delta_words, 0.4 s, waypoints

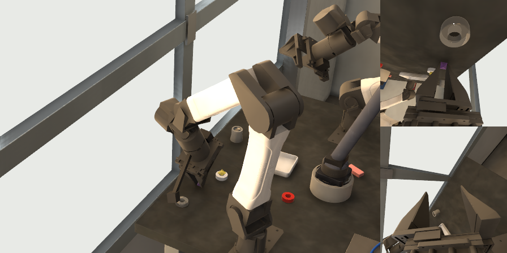R 316 784 1610, -64 68 36, 76 56 33, 75. L 54 941 1209, 30 85 44, -82 0 57, 15. Camera 955, 2 54 84, 100 -3 0

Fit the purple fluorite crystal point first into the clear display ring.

L right 2 up 10 near 6 tipnear 7 tipleft 3 close 1
